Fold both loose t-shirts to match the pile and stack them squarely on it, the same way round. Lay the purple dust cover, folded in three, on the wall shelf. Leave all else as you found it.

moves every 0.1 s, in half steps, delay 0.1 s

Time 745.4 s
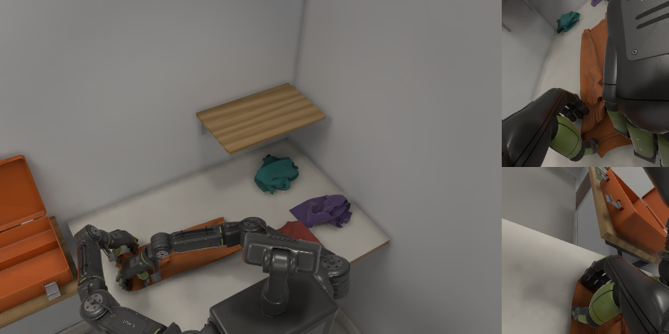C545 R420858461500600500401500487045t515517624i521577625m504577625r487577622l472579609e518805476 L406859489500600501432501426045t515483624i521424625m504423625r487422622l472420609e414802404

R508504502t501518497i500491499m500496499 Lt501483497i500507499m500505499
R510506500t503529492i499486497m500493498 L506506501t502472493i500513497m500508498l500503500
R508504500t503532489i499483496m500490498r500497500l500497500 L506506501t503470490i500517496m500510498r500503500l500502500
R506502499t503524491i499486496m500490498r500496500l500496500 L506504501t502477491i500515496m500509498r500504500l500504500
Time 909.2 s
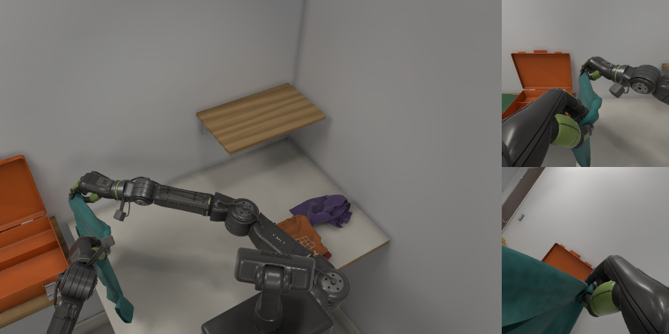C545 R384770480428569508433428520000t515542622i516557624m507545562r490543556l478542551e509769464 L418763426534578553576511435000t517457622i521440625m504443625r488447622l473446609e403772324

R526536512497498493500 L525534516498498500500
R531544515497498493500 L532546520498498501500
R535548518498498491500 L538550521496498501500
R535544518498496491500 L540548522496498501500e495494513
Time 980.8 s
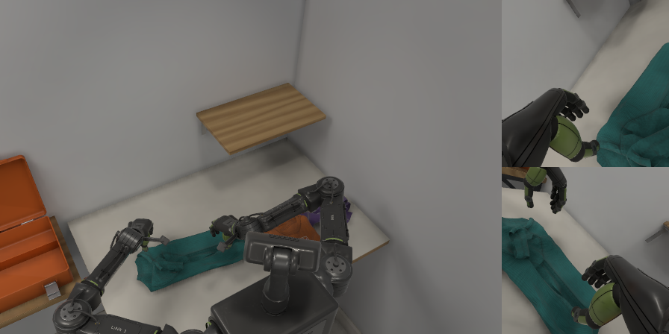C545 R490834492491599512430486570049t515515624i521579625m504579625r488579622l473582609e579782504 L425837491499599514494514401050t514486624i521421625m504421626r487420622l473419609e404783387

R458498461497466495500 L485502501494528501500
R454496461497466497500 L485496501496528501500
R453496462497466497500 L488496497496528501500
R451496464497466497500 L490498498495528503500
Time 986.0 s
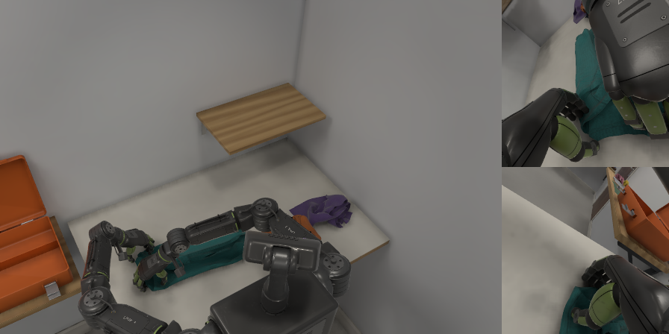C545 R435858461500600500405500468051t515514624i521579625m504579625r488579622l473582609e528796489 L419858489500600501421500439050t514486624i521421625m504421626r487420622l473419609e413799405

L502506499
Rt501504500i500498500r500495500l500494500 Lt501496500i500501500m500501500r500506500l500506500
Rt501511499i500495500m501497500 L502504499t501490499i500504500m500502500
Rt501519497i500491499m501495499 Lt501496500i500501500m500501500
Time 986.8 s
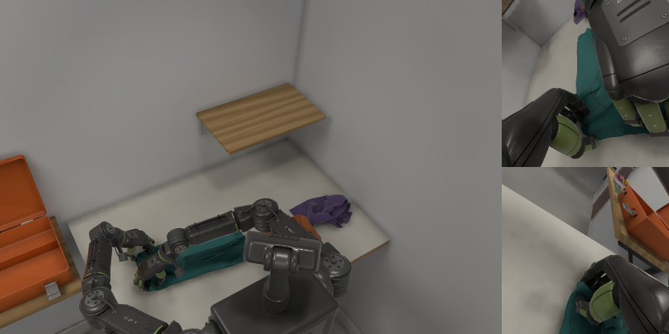C545 R435858461500600500405501468022t516533621i521568624m504573624r488572622l472574609e528796489 L419859489500600501421501439032t516473623i521427625m504426625r487428622l473426609e413799405

R502502499t500498502m500497501r500495500l500495500 Li500508499m500505500r500504500l500504500
R502504499t500496502r500495500l500496500 L501506496t500498500i500505500r500505500l500505500
Rm500498501r500496500l500496500 Lt499503502i500501501m500502501r500505500l500505500
Rt500495501i500501500m500499500r500498500l500498500 Lt499505502i500500501r500503500l500503500
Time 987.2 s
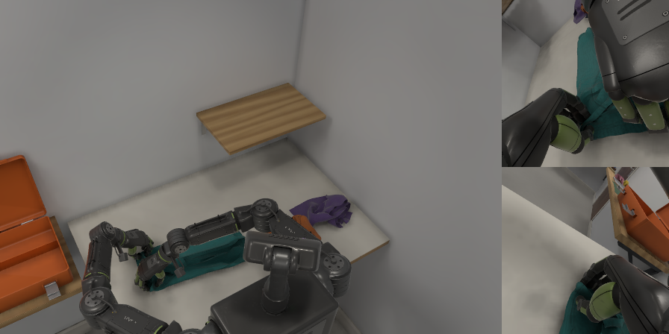C545 R435858461500600500405500468020t515533622i521566624m504570625r488566622l472568609e528796489 L419859489500600501421501439014t517462621i521435624m504432624r487433622l472430609e413799405

Rt500494501i500502500r500502500l500501500 Lt499508502i500498501m500499501r500499500l500499500
Rt500492502i500502501m500499500r500504500l500504500 Lt499508502m500500501
R506506501t500491503 Lt499508502
R506506501t500497501r500497500l500498500 Lt500500501r500504500l500504500
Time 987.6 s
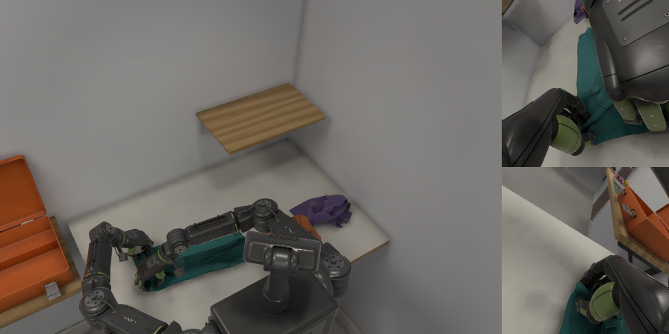C545 R435858461500600500405500468023t515531623i521568625m504568625r488568622l472570609e528796489 L419859489500600501421501439023t515471624i521434624m504433625r487433622l472431609e413799405

Rt501506499i500496499m500498499l500496500 Lt501492498i500502500m500501500
Rt502514496i500491498m500495499r500495500l500495500 Lt501485496i500505499m500503499
R504506501t502514496 Lr500502500l500502500
Rt501512496i500493498m500496499 Lt501488496i500507498m500504499
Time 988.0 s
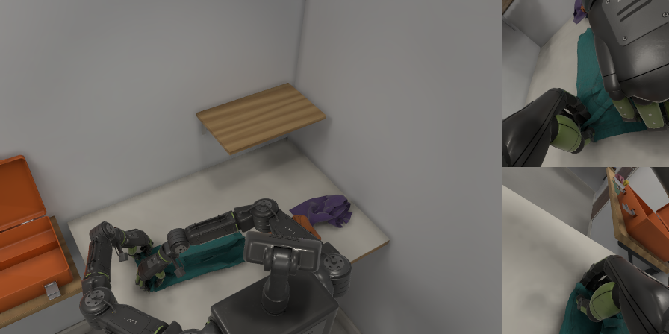C545 R435858461500600500405500468011t516538621i521563624m504565624r488564622l472566609e528796489 L419859489500600501421501439011t516462622i521437624m504434624r487437622l472435609e413799405

R502502499t501508498i500495499m500497499r500498499l500498500 L499504496t501492497i500506499r500501500l500502500
Rm500497499 L499504496t501493498m500503500r500502500
R502504499i500495499r500498500l500498500 Li500506499l500502500
Rt501507498i500494499m500497500r500497500l500498500 Lt500493498m500502500r500502500
Rt501508497i499494498l500498500 L499506496i499507498m500503499r500502500l500502500
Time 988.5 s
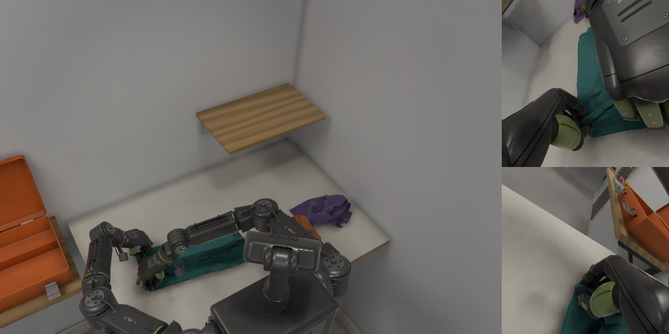C545 R435859461500600500405500468004t516542621i521561624m504562624r488561622l472563609e528796489 L419859489500600501421501439002t516456621i521440624m504438624r487440622l472438609e413799405

Ri499493498m500497499 Lt501492497r500502500l500502500
Rm500496499r500498500l501498500 Li499507498r500502500
Lt501492497
Rt501509497
Ri500493498l500499500 Lm500502500
Rr500498500 Lt501492497i500508498l500501500
R504506501i500492498m500497499
Rt501510497l500499500 Lm500503499r500501500
Lt501491496i500508498l501501500
Rm500496499
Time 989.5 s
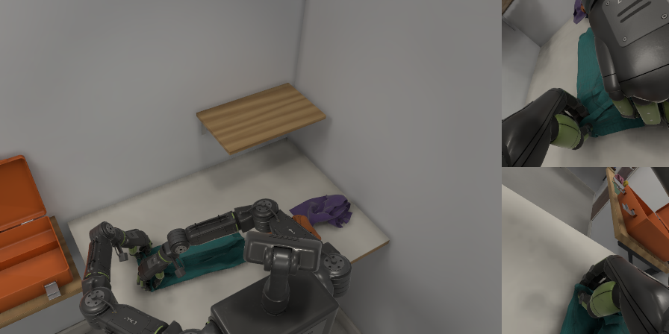C545 R435858461500600500405500468003t516543621i521561625m504560624r487558622l472559609e529796489 L419859489500600501421501439001t516456621i521440624m504440624r487443622l473441609e413799405

Rt501510496i500491497r500498500l500499500
Lt501490496i500509497r500501500
hold
R504500499t501511496 L500502498
R506490499r500499499 L502490499498500501500l500501500
R508474502500500502500m501496499 L506472499
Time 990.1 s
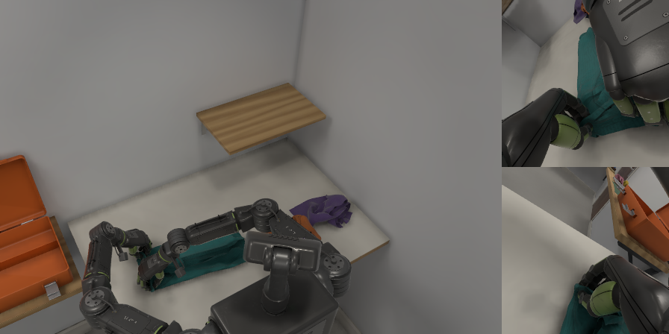C545 R435858461500600500405500468002t516543622i521561625m504560625r487557622l472558609e529796489 L419858489500600500421500439000t516456621i522441624m504440624r487444622l473441609e413799405

R512454503i499490497m501495499r500499499l500499500 L512454501498500501500m500503499
R519446505500502502500r500499500 L520444503
R525446508499502504500 L527444506498500501500
R529450509499502506500t501512495i499490497r500499500l500499500 L531448509
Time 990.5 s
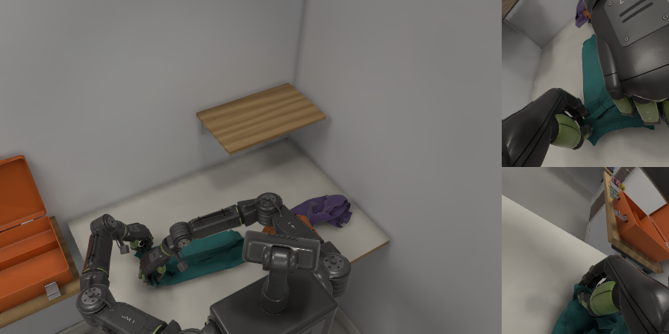C545 R438848462498600500405498469002t516543622i521560625m504560625r487556622l472557609e533791493 L422848490499600499421499439000t516456621i522441624m504441624r487444622l473442609e412794405

R532454512m500495498e532476520 L536452512
R534456512497500505500r500499500e538474521 L538456513500500502500
R536456512497500505500m500494497e543480520 L542458512e505470515
R542462512497502505500 L544460512498498501500e508472518
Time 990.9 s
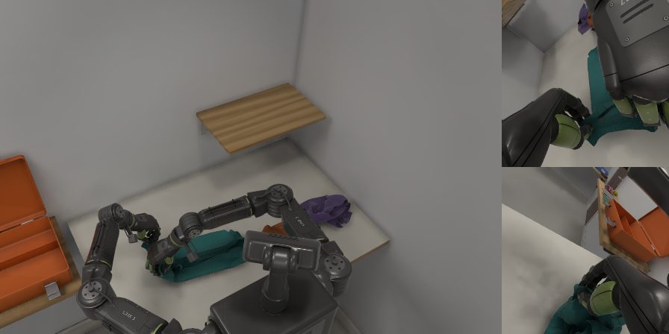C545 R444840464494600498405494470002t516543622i521560625m504560625r487555622l472557609e539787496 L429840493498600498421498439000t516456621i522441624m504441624r487444622l473442609e413790407

R544464514499502506500 L546462515498498501500
R544470514498502508500i500490496r500499500 L550470516
R544472514496502507500 L549472518500500502500
R548478515496502507500 L552478516
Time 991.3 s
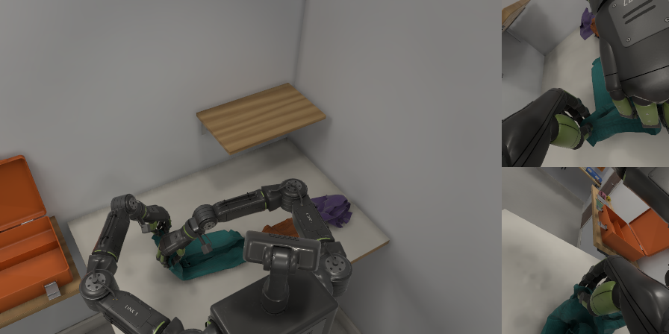C545 R454832468488599497405488471002t516543622i521560625m504559625r487554622l472557609e553784501 L440832497497600497421496438000t516456621i522441624m504441624r487444622l473442609e415785412

R549482518498502508500 L554480517500498502500
R550484516498502508500 L556482517499498504500
R550484516496502507500 L554486517
R550488516496502507500e561500504 L554488517498500501500e526486531
